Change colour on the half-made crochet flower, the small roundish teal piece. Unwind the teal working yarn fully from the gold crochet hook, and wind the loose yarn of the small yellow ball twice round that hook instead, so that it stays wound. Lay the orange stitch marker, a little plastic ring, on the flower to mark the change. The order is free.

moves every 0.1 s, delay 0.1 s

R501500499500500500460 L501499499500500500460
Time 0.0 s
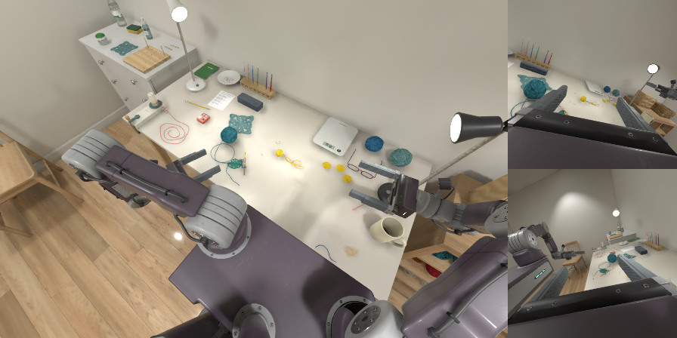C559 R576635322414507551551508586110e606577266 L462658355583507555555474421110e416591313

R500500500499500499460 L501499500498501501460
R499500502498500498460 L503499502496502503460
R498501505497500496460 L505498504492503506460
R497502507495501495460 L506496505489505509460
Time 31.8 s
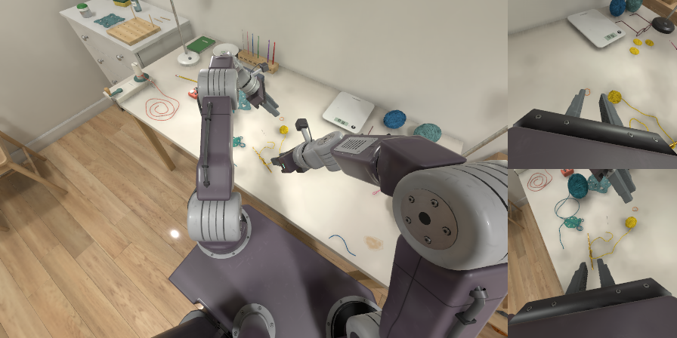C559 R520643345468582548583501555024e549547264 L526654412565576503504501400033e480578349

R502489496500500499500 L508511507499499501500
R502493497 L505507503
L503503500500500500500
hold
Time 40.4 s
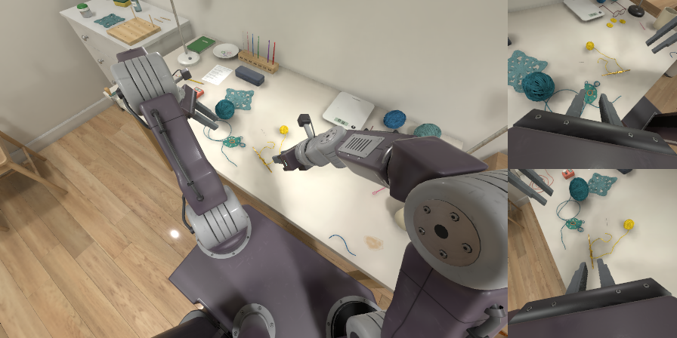C559 R521639344468582548583500555024e550545261 L467639381565576503505500400032e452560330

hold
hold
hold
hold
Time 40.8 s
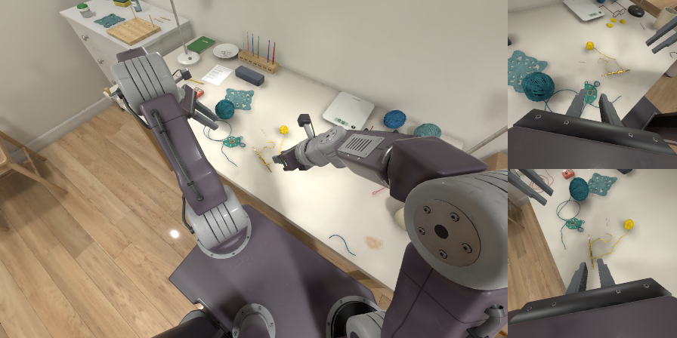C559 R521639344468582548583500555024e550545261 L467639381565576503505500400032e452560330

done
